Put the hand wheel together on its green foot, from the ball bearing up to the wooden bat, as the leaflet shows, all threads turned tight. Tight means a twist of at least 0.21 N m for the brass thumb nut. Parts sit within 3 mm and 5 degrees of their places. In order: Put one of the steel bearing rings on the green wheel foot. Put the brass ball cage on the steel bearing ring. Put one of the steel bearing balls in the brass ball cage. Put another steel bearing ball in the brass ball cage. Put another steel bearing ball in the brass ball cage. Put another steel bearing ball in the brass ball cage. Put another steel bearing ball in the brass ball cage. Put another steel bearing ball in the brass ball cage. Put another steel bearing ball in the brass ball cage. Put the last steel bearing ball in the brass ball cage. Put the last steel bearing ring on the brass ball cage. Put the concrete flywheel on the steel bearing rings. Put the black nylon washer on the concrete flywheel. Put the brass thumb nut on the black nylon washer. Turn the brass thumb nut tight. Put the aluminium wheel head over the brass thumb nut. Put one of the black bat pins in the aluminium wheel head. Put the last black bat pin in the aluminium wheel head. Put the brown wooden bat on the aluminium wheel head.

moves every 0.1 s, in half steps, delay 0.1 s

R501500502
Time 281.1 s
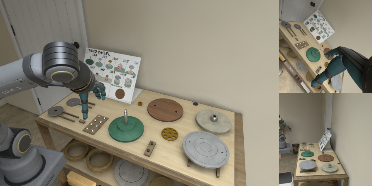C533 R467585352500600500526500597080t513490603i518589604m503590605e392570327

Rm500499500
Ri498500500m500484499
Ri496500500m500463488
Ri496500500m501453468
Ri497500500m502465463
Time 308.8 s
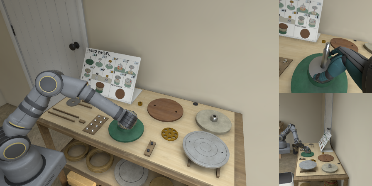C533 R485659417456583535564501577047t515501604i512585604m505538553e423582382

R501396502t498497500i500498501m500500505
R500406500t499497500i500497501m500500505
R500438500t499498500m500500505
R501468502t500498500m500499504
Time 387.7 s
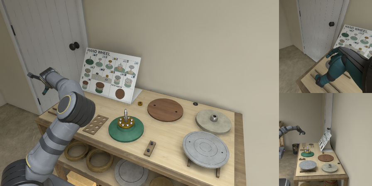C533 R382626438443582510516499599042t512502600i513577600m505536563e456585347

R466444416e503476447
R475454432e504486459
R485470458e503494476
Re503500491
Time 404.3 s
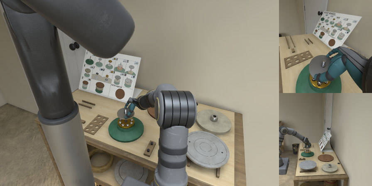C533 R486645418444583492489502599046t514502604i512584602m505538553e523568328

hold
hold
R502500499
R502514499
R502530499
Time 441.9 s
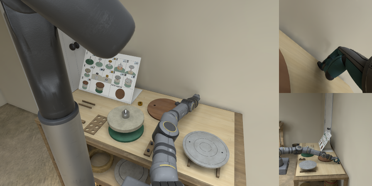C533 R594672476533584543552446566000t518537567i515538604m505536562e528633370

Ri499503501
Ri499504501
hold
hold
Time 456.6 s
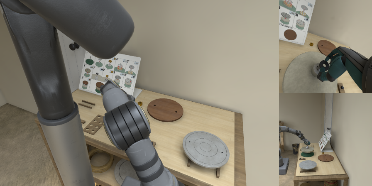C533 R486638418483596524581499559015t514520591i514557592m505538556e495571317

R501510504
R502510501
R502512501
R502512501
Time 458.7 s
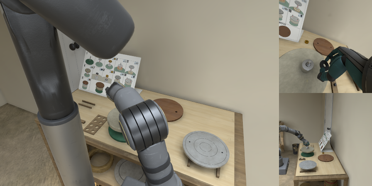C533 R493637411484596522581500559015t513519591i514556592m505538556e504567313

hold
Rm500499501
hold
hold
hold
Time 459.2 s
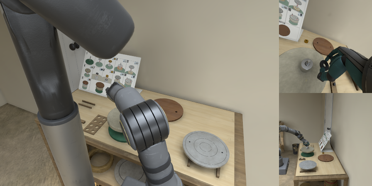C533 R493637411485597521581500559014t514520591i514556592m505537556e504567313

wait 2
R499498504499500498500
R494498508499500496500
R491498511498500494500
R491500511498500494500
R493500511498500494500
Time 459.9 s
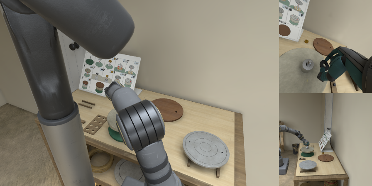C533 R492637412487597520581499559014t514520591i514556592m505537556e502568314

R493500511500500494500
R493500511500500494500
R491498511498500494500
R491498511498500494500
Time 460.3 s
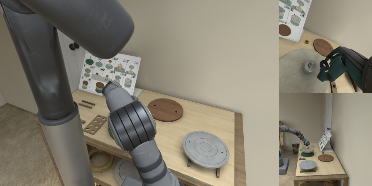C533 R491637414491598520581496559014t514520591i514556592m505537556e498569315

R491500511498500494500
R492500509498500494500
R493500511498500494500
R493500511498500494500
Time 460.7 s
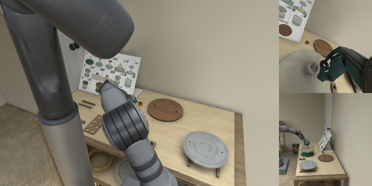C533 R489637416494598519581494559014t514520591i514556592m505537556e494571317

R491500511498500494500
R492502509498500494500
R492504509
R494506508499500496500
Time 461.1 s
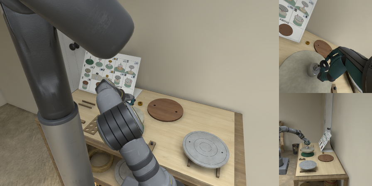C533 R487638417498598517581491559014t514520591i514556592m505537556e491573319

R494508508499500496500
R494510508498500494500
R497510505
R499510502
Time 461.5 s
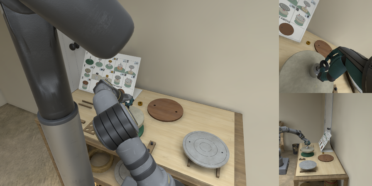C533 R486639419501599516580490559014t514520591i514556592m505537556e488575321

R502512501
R502512501
R502512501
R502510499
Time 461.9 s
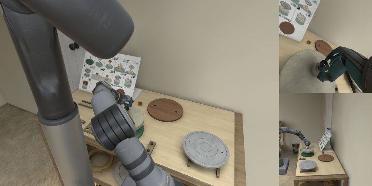C533 R485641419502599516580489559014t514520591i514556592m505537556e487576322

R502512499
R502512499
R502512501
R502510501
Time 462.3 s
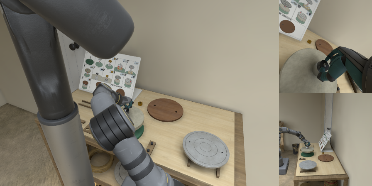C533 R485643419502599516580489559014t514520591i514556592m505537556e486577322

hold
hold
hold
hold
Rt500500502i500499503m500500501
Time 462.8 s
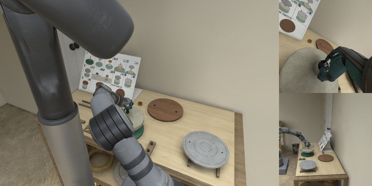C533 R485645419502599516580489559014t514520591i514556592m505537556e486577322

Rt501493509i498510511m500500502
Rt499482513i498524513m500500504
Rt497475510i499530507m500500505
Rt499475506m500500504
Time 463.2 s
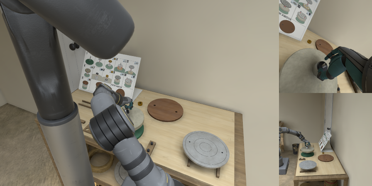C533 R486643419501599517580489559025t514518601i512574605m505536559e486577322

Rt498473500
Rt498470497i500502499m500500501
R498514501t498479496i500501500
Rt500493499
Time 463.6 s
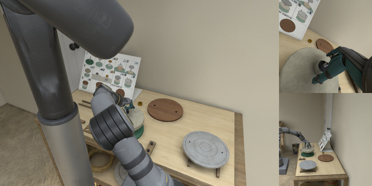C533 R485645419501599516580489559058t513491604i513587604m505536562e486577322

Rt501500500
Rt500502501
R502486501
R502470501
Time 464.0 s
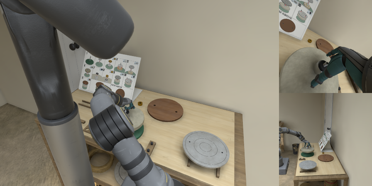C533 R485645419502599516580489559061t513489603i513589604m505536562e486577322

R502456501
R502450499
R502462499
R502478499
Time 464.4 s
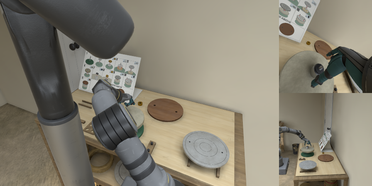C533 R485638419502599516580489559061t513489603i513589604m505536562e488576321

hold
R502498501
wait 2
B500504500
B500512500
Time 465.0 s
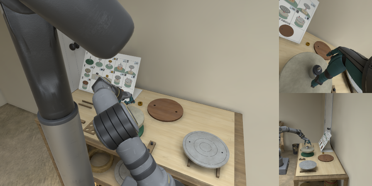C533 R485636419502599516580489559061t513489603i513589604m505536562e489575321

B500522500
B500532500
B500542500
B500550500
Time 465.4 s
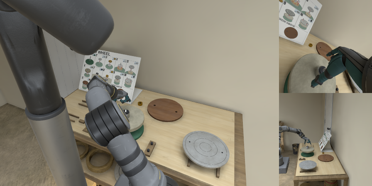C533 R478636422502599516580489559061t513489603i513589604m505536562e481575324

B500557500
B499563500
B499568500
B500570499
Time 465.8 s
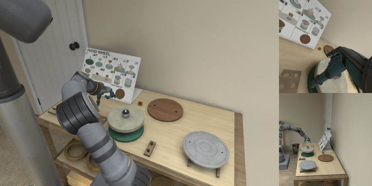C533 R457636431502599516580489559061t513489603i513589604m505536562e460575333

B500571499
B500571500
B499570500
B499566500
